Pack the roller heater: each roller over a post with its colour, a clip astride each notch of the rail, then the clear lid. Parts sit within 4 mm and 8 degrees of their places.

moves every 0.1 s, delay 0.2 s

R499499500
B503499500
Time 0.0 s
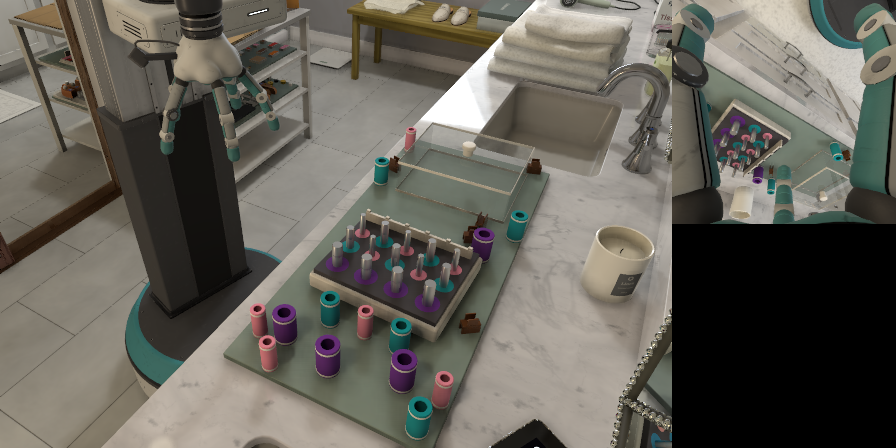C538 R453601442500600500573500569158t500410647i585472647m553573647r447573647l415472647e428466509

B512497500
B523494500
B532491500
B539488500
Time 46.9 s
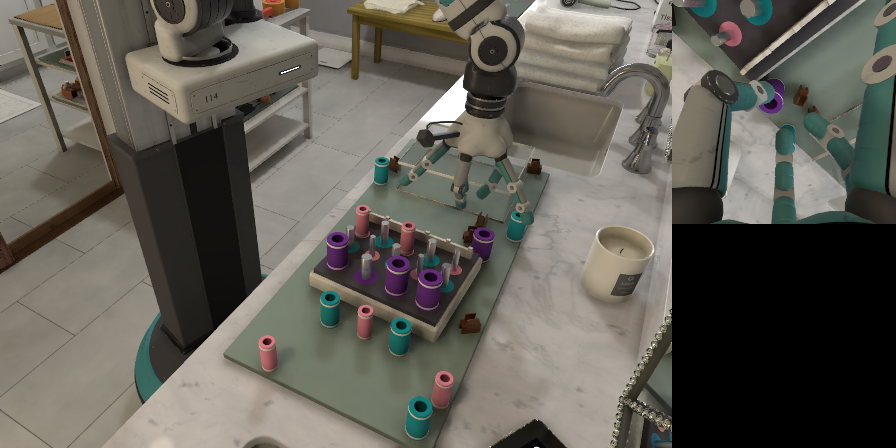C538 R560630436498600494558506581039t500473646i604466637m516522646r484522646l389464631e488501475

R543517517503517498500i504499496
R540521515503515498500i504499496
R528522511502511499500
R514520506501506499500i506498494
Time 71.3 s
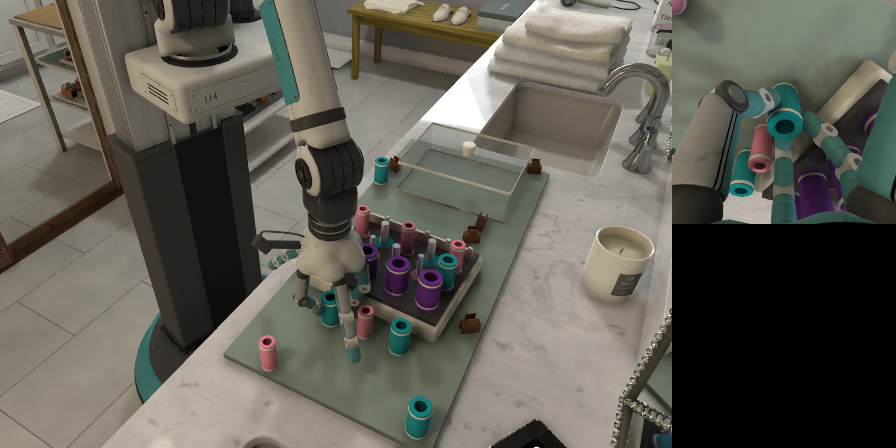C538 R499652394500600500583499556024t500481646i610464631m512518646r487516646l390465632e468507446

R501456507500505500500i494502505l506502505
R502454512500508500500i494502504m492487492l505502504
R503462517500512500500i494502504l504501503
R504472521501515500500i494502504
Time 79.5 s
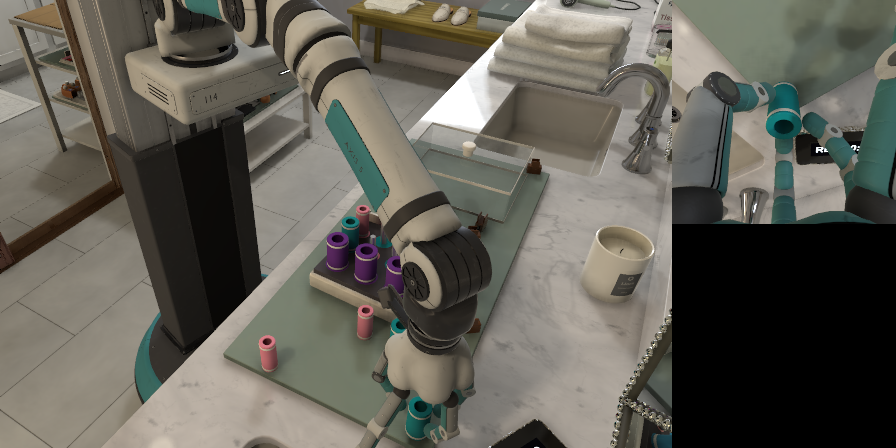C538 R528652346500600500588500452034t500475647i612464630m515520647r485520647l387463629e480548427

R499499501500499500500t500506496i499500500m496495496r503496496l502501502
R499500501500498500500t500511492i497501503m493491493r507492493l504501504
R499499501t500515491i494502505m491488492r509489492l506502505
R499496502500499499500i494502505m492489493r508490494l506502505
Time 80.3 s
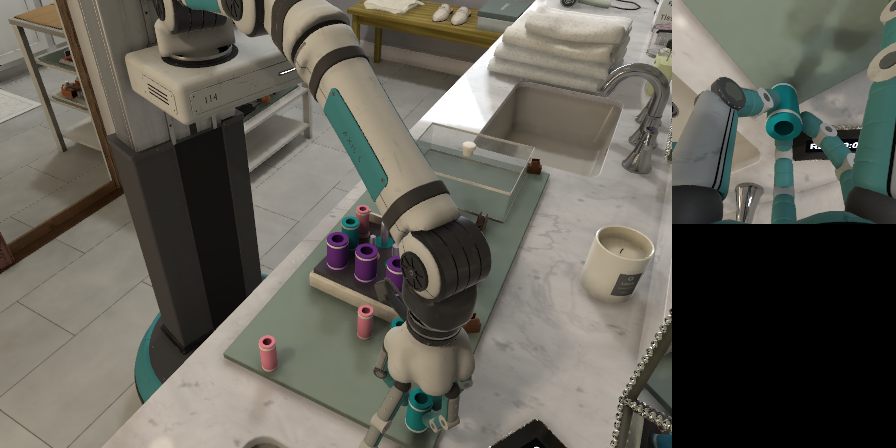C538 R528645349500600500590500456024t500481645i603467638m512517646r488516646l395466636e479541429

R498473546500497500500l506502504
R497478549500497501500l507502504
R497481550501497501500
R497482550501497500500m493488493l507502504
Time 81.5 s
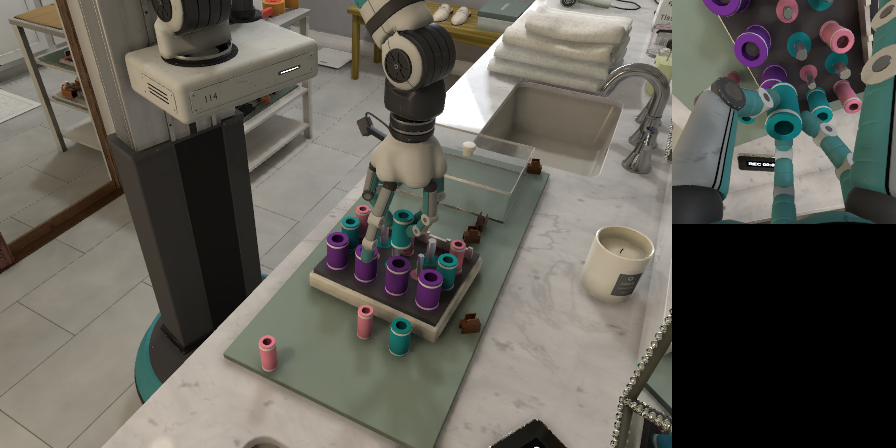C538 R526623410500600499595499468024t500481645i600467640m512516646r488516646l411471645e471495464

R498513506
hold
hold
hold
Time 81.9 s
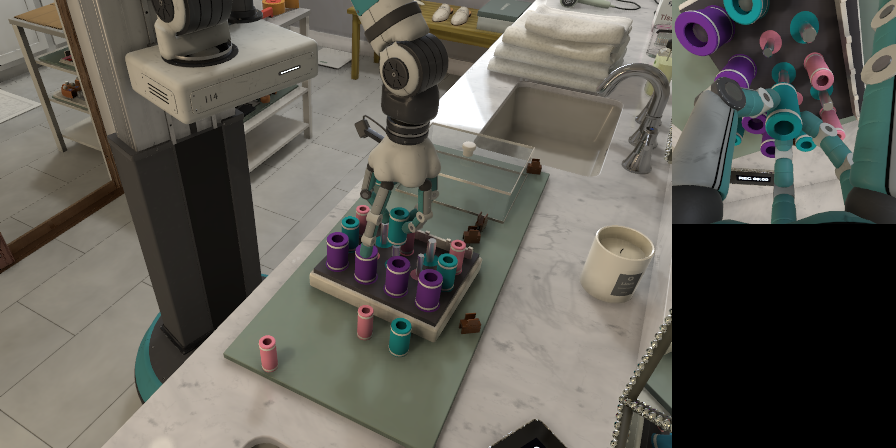C538 R526629417500600500595500469024t500480645i600467640m512516646r488516646l411471645e472495467

hold
hold
R499499499
hold
Rm492488493r509491494
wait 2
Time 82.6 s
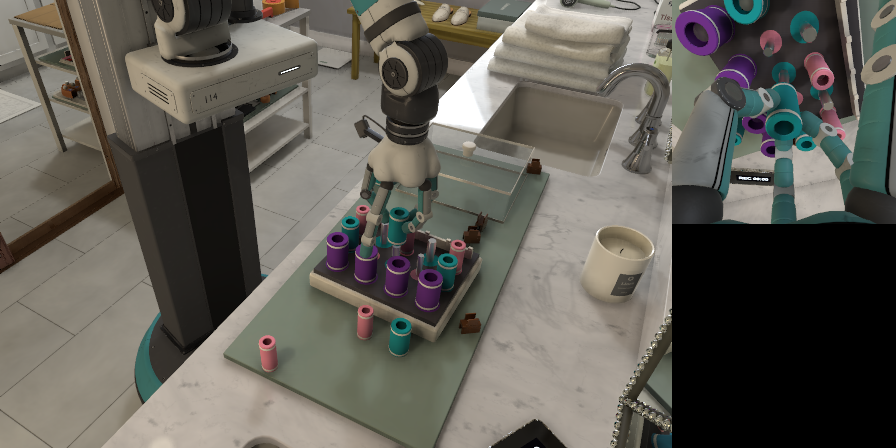C538 R526628417500600500595500469024t500480645i600467640m512516646r488516646l411471645e472495467

R499503500501500500500
R499507500
R499508499501500499500
R498508500
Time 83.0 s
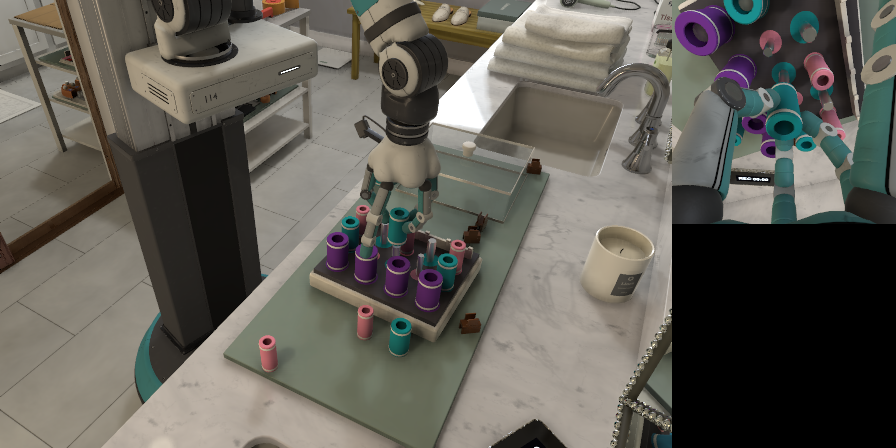C538 R526629417500600501595500469024t500481645i600467640m512516646r488516645l411471645e473495466

R498510500
R499514500
R499518500
R498519501
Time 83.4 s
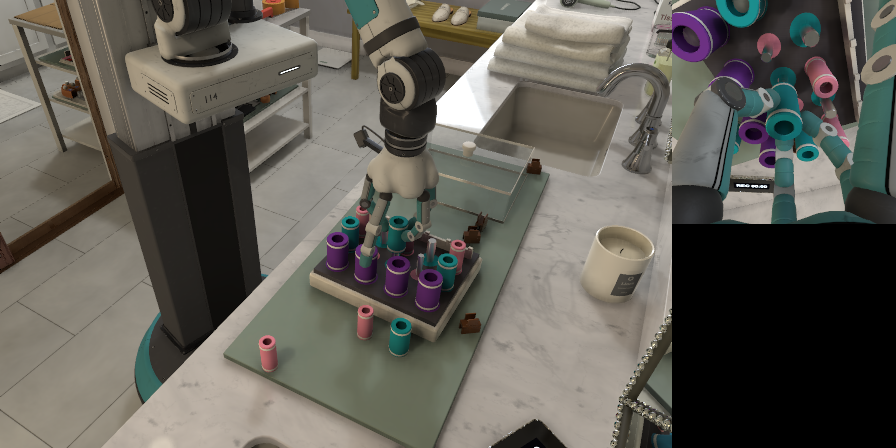C538 R526634416501600502595500469024t500481645i600467640m512516646r489516645l411471645e475498463

R498514500
R499508500
R499503500
hold
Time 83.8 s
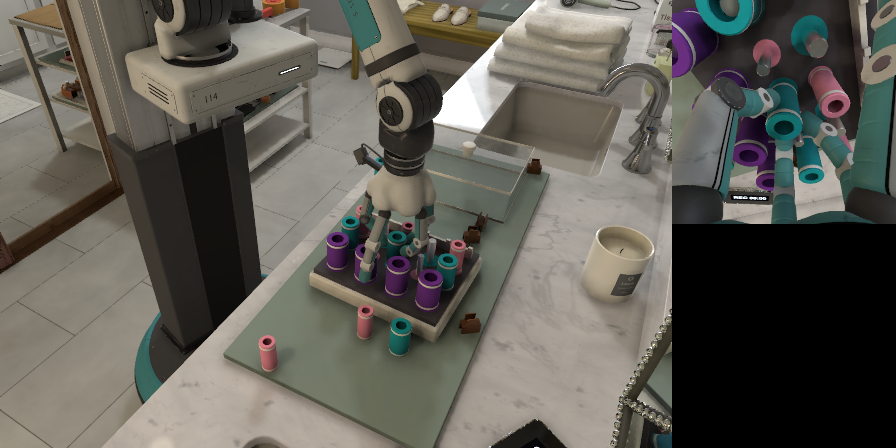C538 R526642416501600502595500469024t500481645i600467640m512516646r489516646l411471645e478501461

hold
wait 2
R499500500500499500500t500507497m495494497r504495498
R499500500500498500500t500501500m500499500r500499500
R498499500500498500500t500499500m500501500r500501500
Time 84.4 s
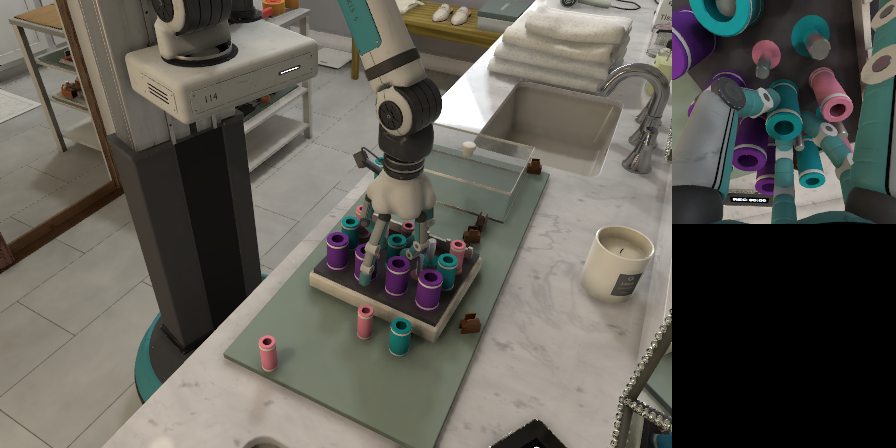C538 R526642416501600502595500469024t500481645i600467640m512516646r489516646l411471645e478501461

Rm501501500
R499500501500499500500t500499499r500501499
R499499501500498500500m501501499
R499498500500498500500t500497500m502502500r498503500
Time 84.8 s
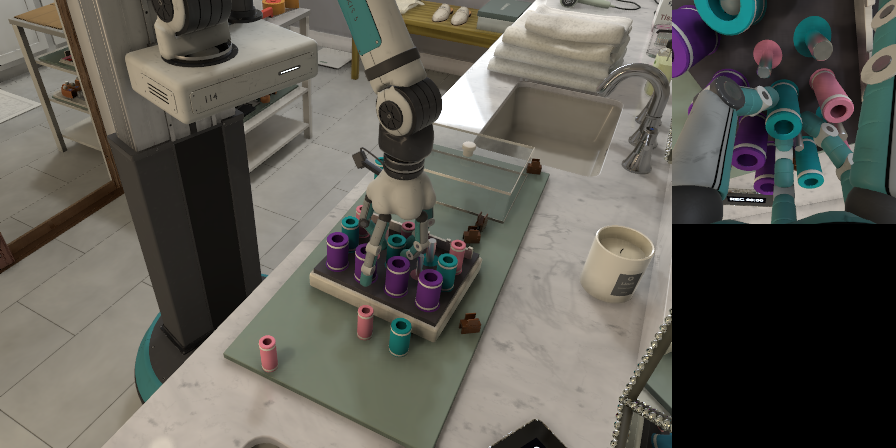C538 R526642416501600502596500472028t500479646i600467640m513518647r488518646l411471645e478501461

R498495500m502502500r498502500
R498480499i502500499l497499499
R495465497500501500500t500499500i507498495m501502500r499501500l488496493
R485462487500507500500t500499501r499501501l484495491
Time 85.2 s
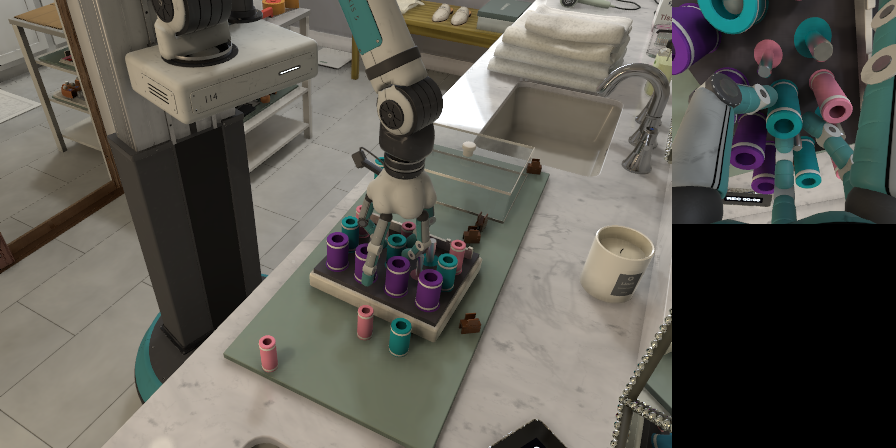C538 R526642417500600502596500474032t500476646i600467640m515519646r486520646l411471645e478501461

R473469477500513500500t500500501i511496490m499500500r500500501l480494486
R466484470500516500500t500501500i509497492m498498500r500499500l487496490
R464497467500518501500t500506497i505498495m496495498r503496498l496499496
R463504467500518501500t500501500i505498495m500499500r500499500l497499497
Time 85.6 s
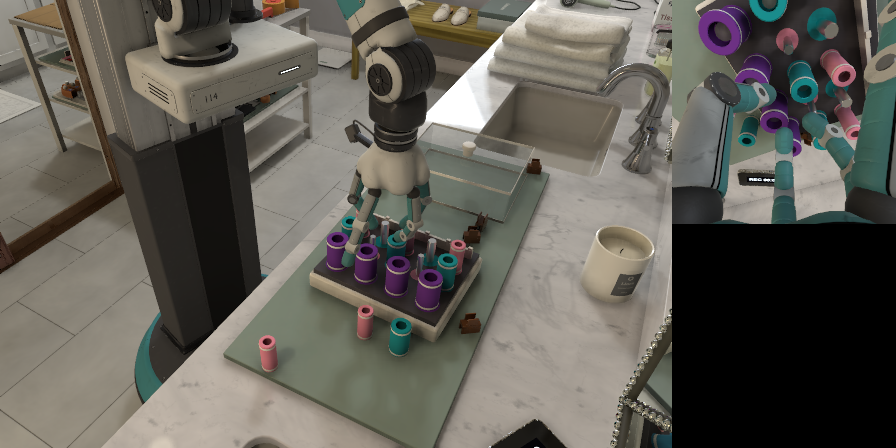C538 R520627411501600501593500464035t500475646i606466636m515521646r485521646l395466636e469494465

R463507467499518500500t500499501
R463508467499519500500i502499498l493498494
R462509468500519501500i503499498l496499496
R463510468500518501500l497499497
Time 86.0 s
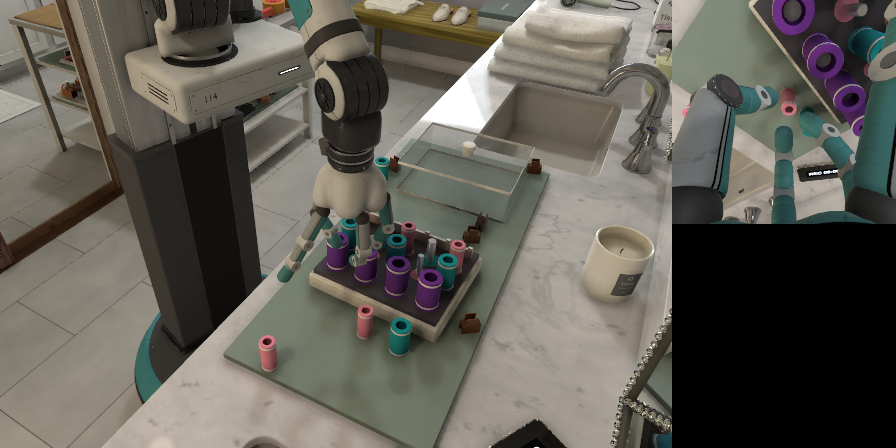C538 R504628397501600501580500440030t500477646i609464633m514519646r486519646l391465633e463495458

R463511468499518501500i504499496
R464515468499518501500r500501500
R466519470499517500500
R475521479499512500500
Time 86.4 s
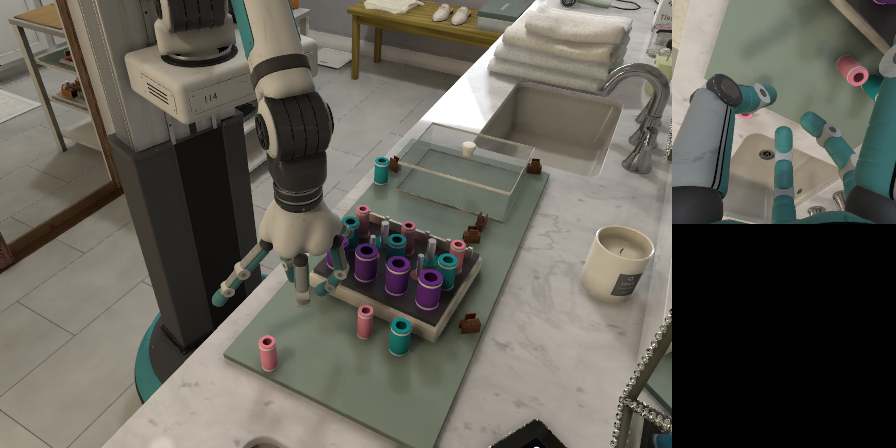C538 R487633382500600501559501419032t500476647i611464631m514519646r486519646l387464629e458500449

R486521489499506500500
R495513496499503500500
hold
hold
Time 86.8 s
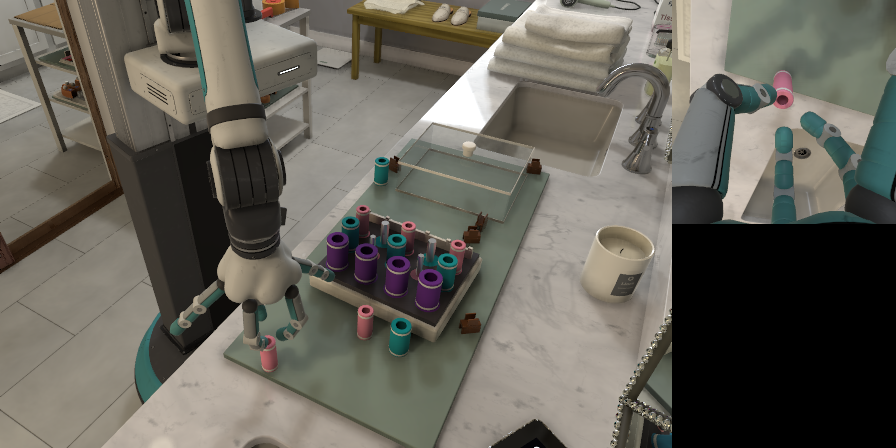C538 R476643372501600501543500410033t500476647i613463629m514519646r486520646l387464629e455507439

hold
hold
hold
R500499502
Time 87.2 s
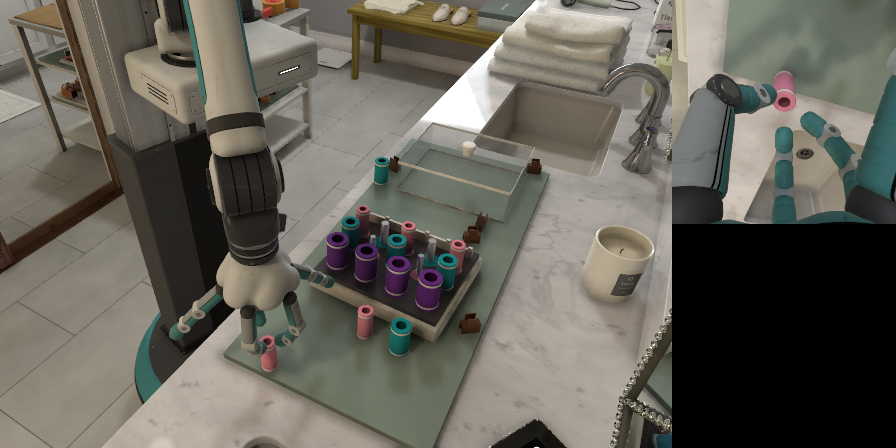C538 R476643372500600500542500409033t500476647i613463629m514519646r486520646l387464629e455507439

hold
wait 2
R499506501500498500500
R499512501500497500500
R499513500500497500500
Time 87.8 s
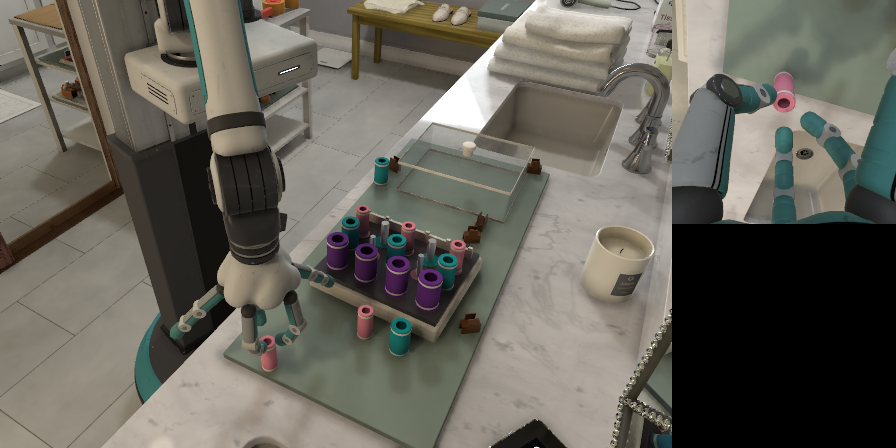C538 R476643372500600500542500409033t500476647i613463629m514519646r486520646l387464629e455507440

R500510500500497500500t500502500m499499500r501499500
R500506501500499500500t500505500m497497500r503496500
Rt500509500m495494500r505493500
R499499501499502500500t500510500m494492500r506491500
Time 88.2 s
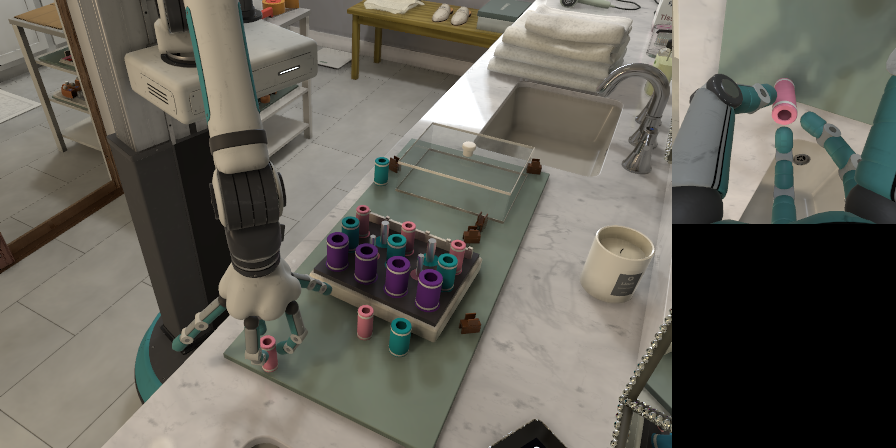C538 R476649372500600500546500411032t500476647i613463629m514519646r486520646l387464629e456510437

Rt500505500m497496500r503496500
R499499501500502500500t500501499m500499499r501499499
Rt500507495i498501502m497495496r504495496l503501502
R500500500500501500500t500513492i495502505m493491493r507491493l506502505
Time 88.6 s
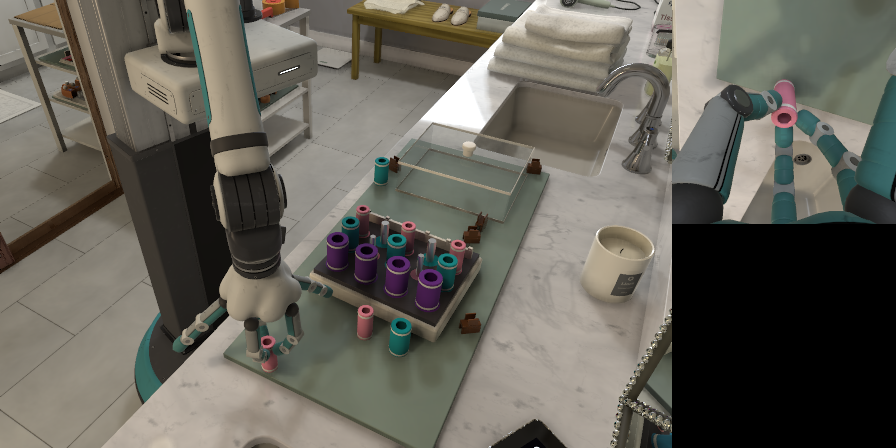C538 R476649372500600500545500411019t500483648i613463629m511515648r489515648l387464629e456510437

R501497502500502500500t500517490i494502505m491489492r509488492l506502505
R505487508500504500500i494502505l506502505
R511476516500507500500t500515491i494502505l506502505
R518472525500510500500i494502505l506502505
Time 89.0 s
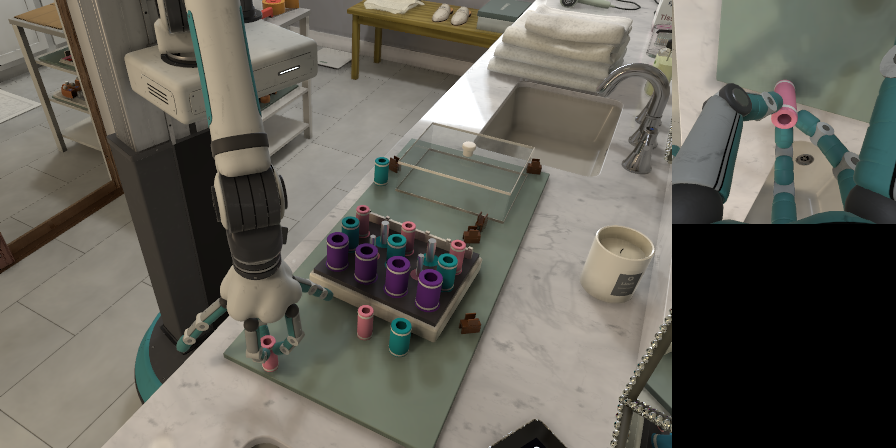C538 R477649372500600500542500409017t500485646i609465632m510514646r490514646l392465633e456510437

R524473532500513500500i494502504l506502504
R526475535500514500500i494502504l507502504
R526477535501515500500i494502504l507502504
R526477535501515500500i493502504l507502504
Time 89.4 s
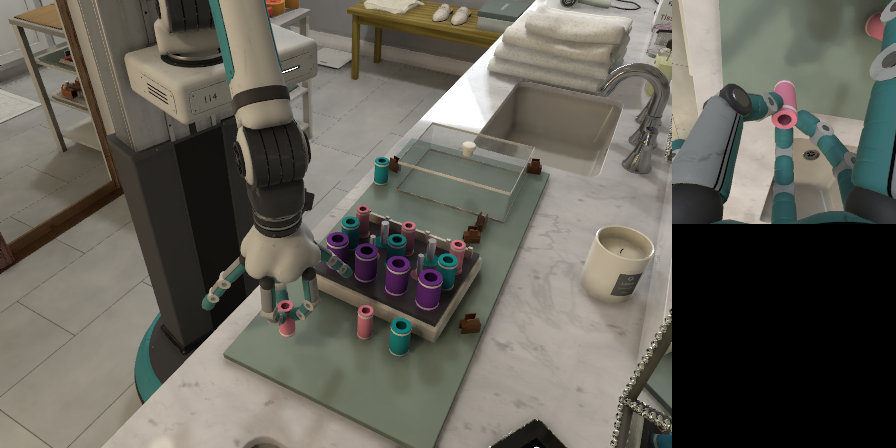C538 R484638382500600500529500404017t500485646i602467638m510514646r490514646l398467638e458501447

R526477535500515500500l506502504
R526477535500515499500l506502503
R526477535501514499500i496501502l505501502
R527479536501515500500
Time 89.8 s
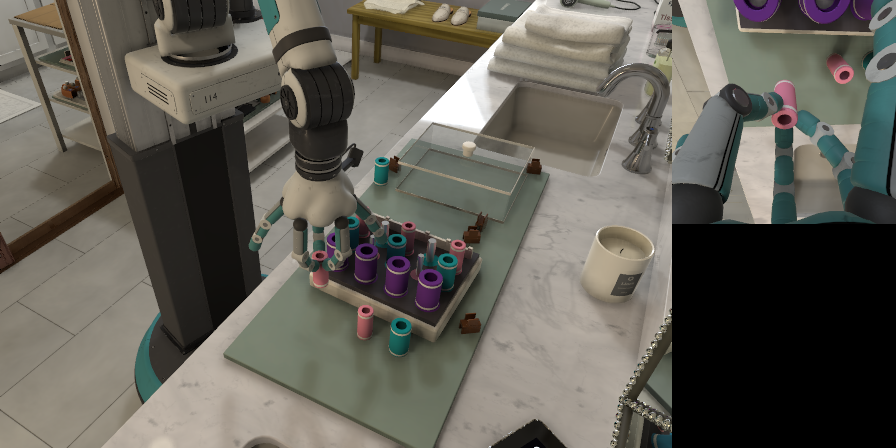C538 R497628398499600499506499400017t500485646i595469643m510514646r490514646l406470643e460493460

R527484536500515500500i496501502
R526496535500515499500
R523508531501513499500
R515517519501509500500
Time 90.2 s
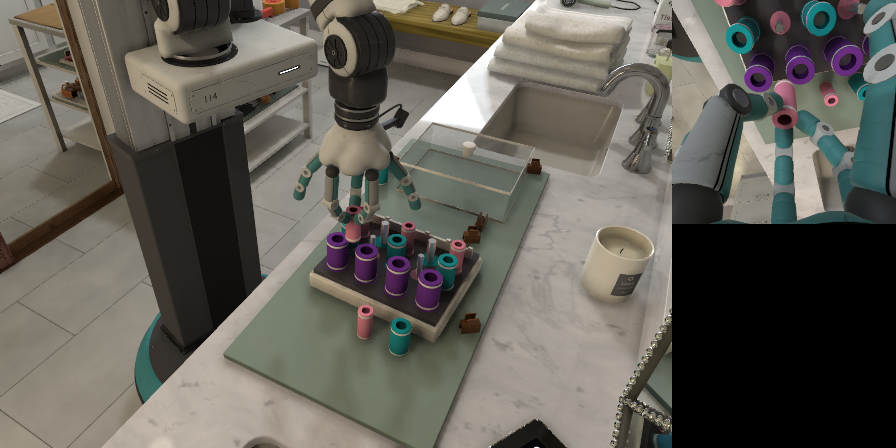C538 R509619413499600499483499401017t500485646i591470644m510514646r490514646l411471645e461488471

R505520508
R500512502
R498503501
R498499501500500499500
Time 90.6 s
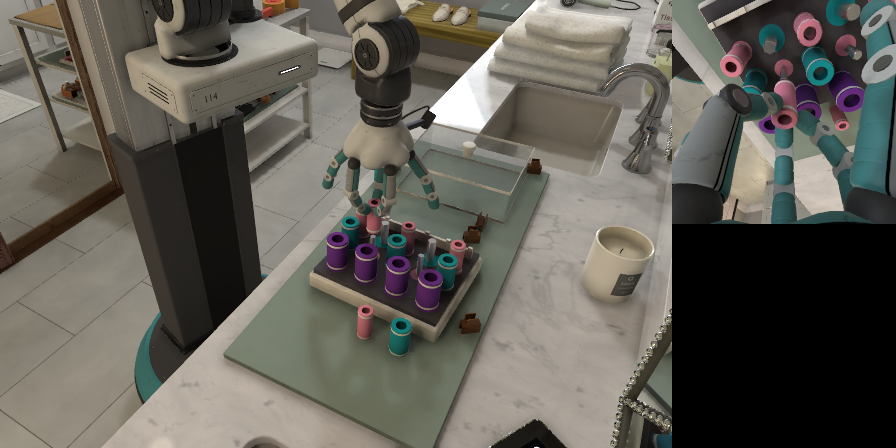C538 R517627423499600500470500405017t500485646i589471645m510514646r490514646l411471645e466490471

hold
hold
R499501500500500501500
R499503500
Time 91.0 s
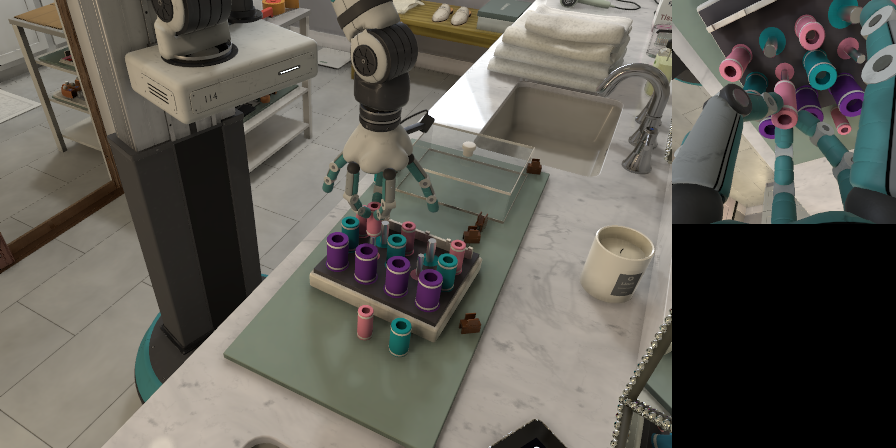C538 R517627423500600500470500405017t500485646i589471645m510514646r490514646l411471645e466490471

R499504501
R499506500
R498510500
R498514500
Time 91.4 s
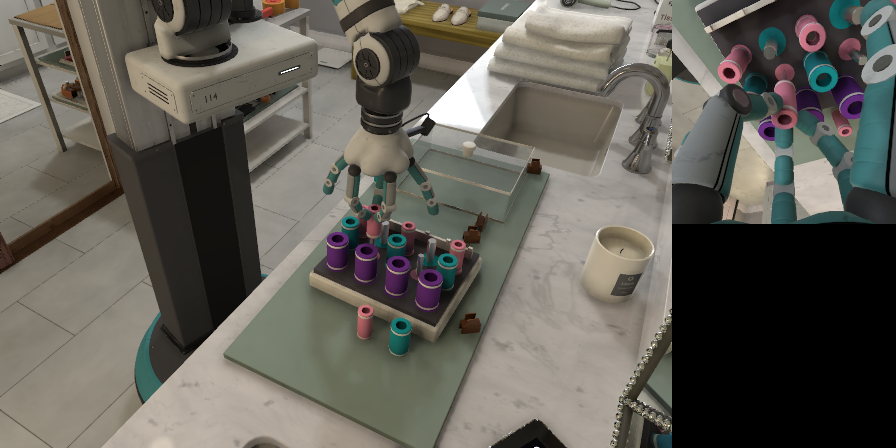C538 R517628423499600500470500405017t500485646i589471645m510514646r490514646l411471645e467491471

R499518500t500514492m490490493r509489492
R499519500
R499515500
R498509500
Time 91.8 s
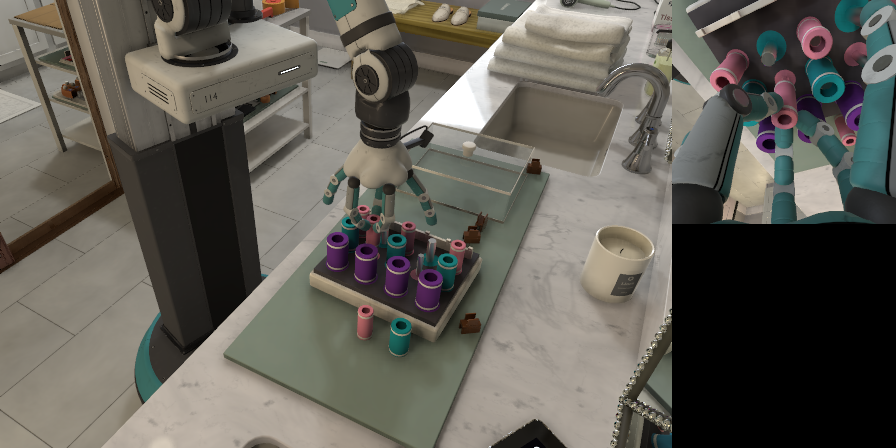C538 R517635423499600500470500405017t500485646i589471645m510514646r490514646l411471645e470493468

hold
R498500501
hold
hold
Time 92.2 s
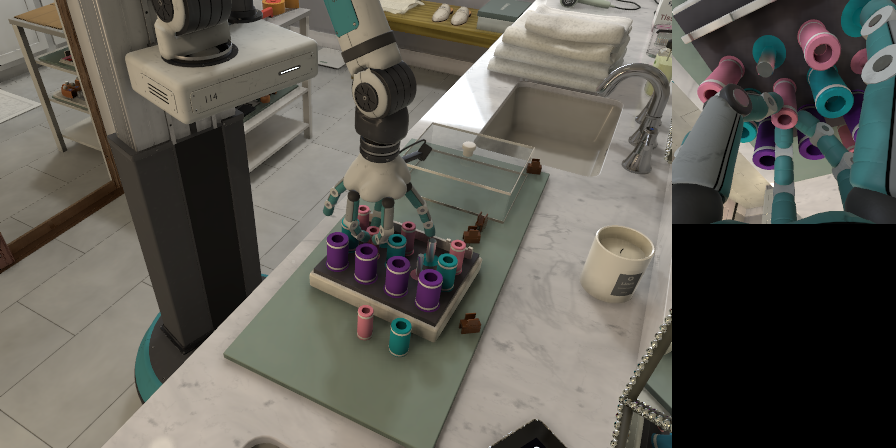C538 R517639423499600500470500405017t500485646i589471645m510514646r490514646l411471645e473495466

hold
hold
R498499499
hold
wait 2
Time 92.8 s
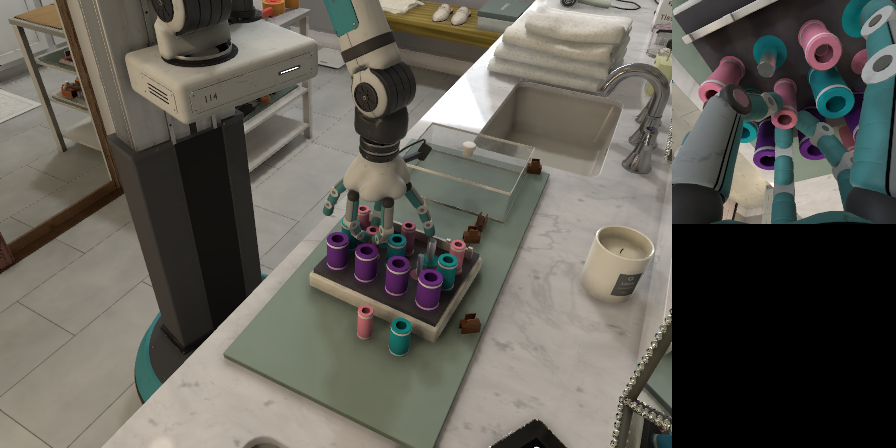C538 R517639423499600500470500405017t500485646i589471645m510514646r490514646l411471645e473495465

Rt500507496m495495496r505494496
R498499500500499500500t500501500m500499500r500499500
R498499500500498500500t500499500m500501500r500501500
Rm500501500r500501500
R499500500500498500500t500499499m500501499r500501499
Rt500499499i502500499m501501499r499501499l498500499
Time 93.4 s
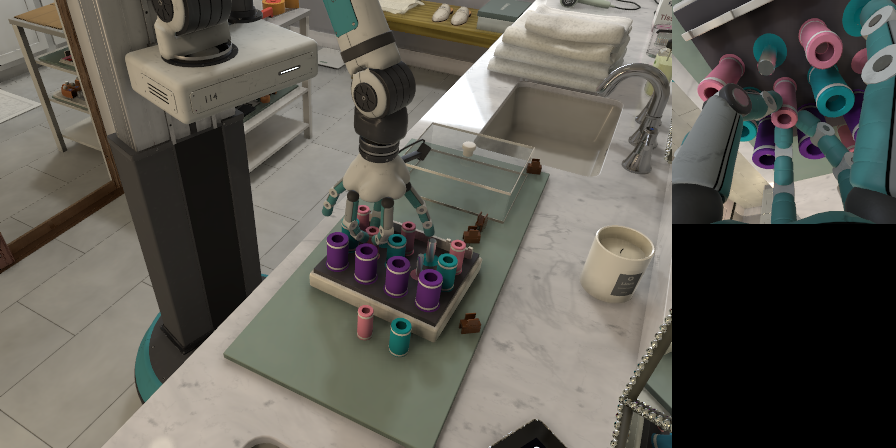C538 R516639423499600500471500404020t500483647i589471645m511515646r489515647l411471645e473495465

R499499500500499500500t500496500m502504500r498503500
R498495500500499500500t500496500r498503500
R498482496500499500500i507498496m502502500l493498497
R497471489t500497500i513495492m501501500l486495492
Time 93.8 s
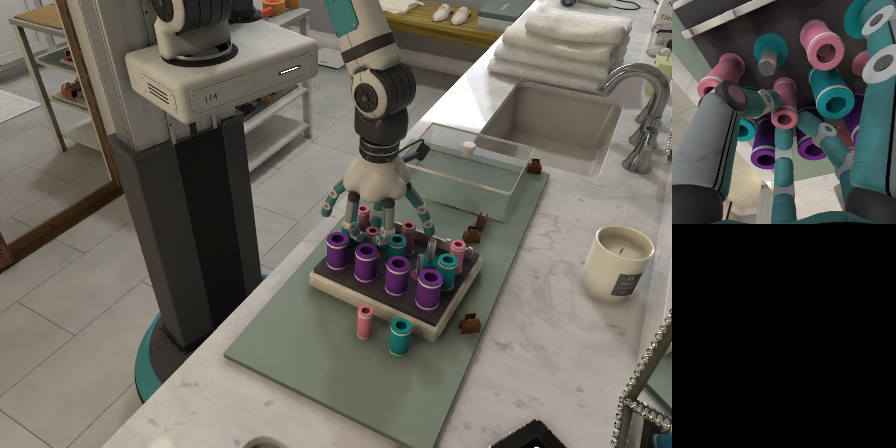C538 R516639423499600500473500404025t500481646i591471645m512517646r488517646l410471644e472495466

R496472474500501500500t500497500i513496492m501501500r499502500l484495490
R495480460500502499500i513496491l486495490
R494486453i511497492l490497492
R493490451500502500500i508497493l493498494
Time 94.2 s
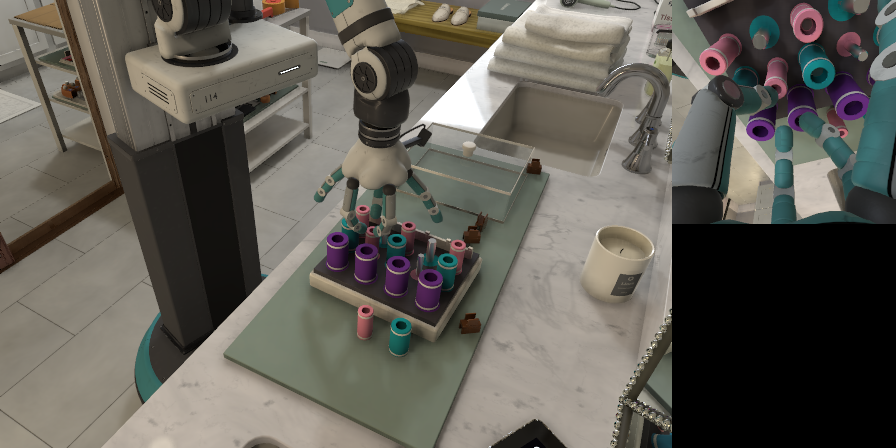C538 R516630417499600500473499404030t500477646i601467639m513519646r487519646l399467638e468493467

R493498453500502500500
R493507457500502499500
R495524470
R497537484i501500499
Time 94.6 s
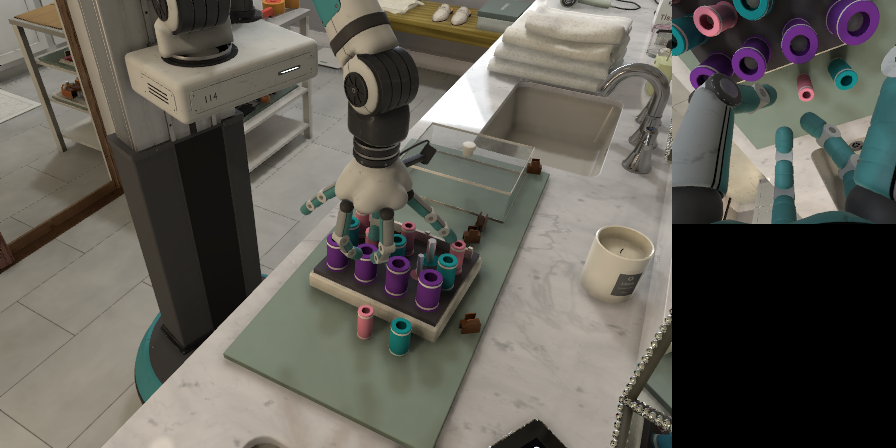C538 R513626396499600501471500404032t500476646i611464631m514520646r486520646l388464630e467497458

R499536495
R499526500
R499513501
hold
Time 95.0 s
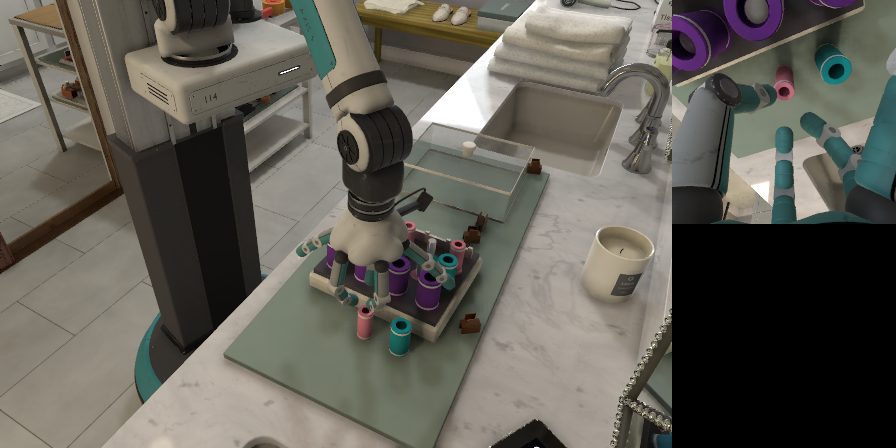C538 R512640387500600501469501405033t500476646i612464629m514520646r486520646l388464630e471506448

hold
hold
hold
R499506501500499500500
R499512501500497500500
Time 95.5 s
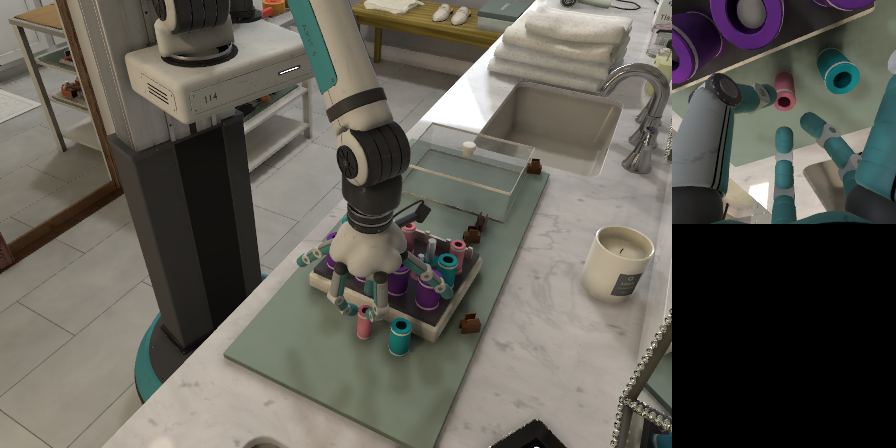C538 R512643387500600500470500405033t500476646i613464629m514520646r486520646l388464630e472508446

R500513501500497500500
R500510501499498500500m500499500r500499500
R499506501t500504500m498496500r502496500
Rt500508500m496494500r504493500
